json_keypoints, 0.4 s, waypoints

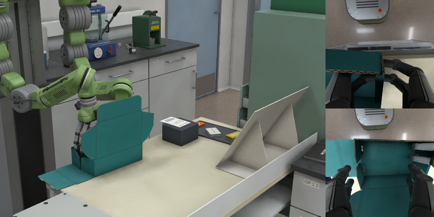R 495 -64 930, 3 12 -99, 6 99 12, 126, tips 18 -74 147, 18 73 147, -18 73 147, -18 -74 147. L 467 110 833, 0 0 -100, 7 100 0, 5, tips 18 9 129, 18 -11 129, -18 -12 130, -18 8 130. Base. Camera 1729 -1087 1607, -62 71 -33, 75 66 0
{"right": {"points": [491.6, -77.9, 1049.4, 490.8, -136.3, 921.6, 500.1, 8.4, 938.9], "thumb": [18.3, -74.2, 146.8], "index": [18.4, 72.7, 146.9], "middle": [-18.4, 73.3, 147.0], "ring": [-18.4, -73.6, 146.7]}, "left": {"points": [466.4, 109.8, 952.6, 467.6, 121.9, 832.5, 465.9, 97.3, 832.6], "thumb": [18.0, 9.4, 129.0], "index": [18.4, -11.2, 129.2], "middle": [-18.4, -12.4, 129.8], "ring": [-18.4, 8.3, 130.4]}, "base": [0.0, 0.0, 0.000]}

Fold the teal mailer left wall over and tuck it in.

{"right": {"points": [457.2, -166.2, 1044.9, 456.2, -235.5, 922.7, 457.8, -89.5, 927.2], "thumb": [18.3, -74.9, 146.2], "index": [18.4, 73.9, 146.3], "middle": [-18.4, 73.5, 146.9], "ring": [-18.4, -73.9, 146.3]}, "left": {"points": [448.1, 105.0, 950.8, 448.3, 114.9, 830.8, 448.1, 94.9, 830.8], "thumb": [18.2, -4.4, 118.7], "index": [18.4, 11.9, 112.1], "middle": [-18.4, 10.9, 112.7], "ring": [-18.4, -15.9, 110.3]}, "base": [0.0, -0.1, 0.000]}
